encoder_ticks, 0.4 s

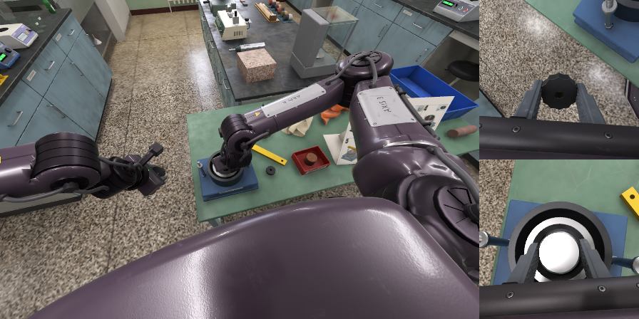R joints 89 34 -109 123 -67 -41 -14, 439 -83 148, 49 6 -87, 13 -99 0, 51. L joints 115 49 -123 136 -59 -25 104, 430 148 219, 47 -10 -88, -82 -43 -39, 42. Torso joints 778. Base. Head -20 59. Camera 120 -23 693, 48 -18 -86, -35 -94 0
3059,2440,805,3445,1289,1583,1891,51,3359,2610,650,3591,1376,1767,3229,42,778,0,0,2048,1815,2717

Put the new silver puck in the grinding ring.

3016,2435,775,3412,1356,1540,1837,42,3359,2610,650,3593,1376,1766,3229,33,778,0,0,2048,1815,2717
